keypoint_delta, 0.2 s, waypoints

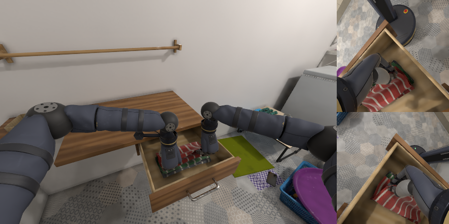R 172 479 414, -20 87 46, 34 50 -80, 0, tips 13 41 124, 21 49 125, 3 49 126, -13 49 122, -28 51 109. L -18 479 339, -13 86 48, -23 -50 83, 0, tips 13 -43 124, 21 -50 126, 3 -48 125, -13 -49 122, -28 -50 110. Base. Head 0 33. Camera 1219, 0 54 84, 100 0 0

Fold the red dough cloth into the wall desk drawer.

R500500500491487522509513479t502483500i500521501m501523501r499526501l499523501 L500500500494487521506513479t502520500i500480500m501477500r499477501l499477501
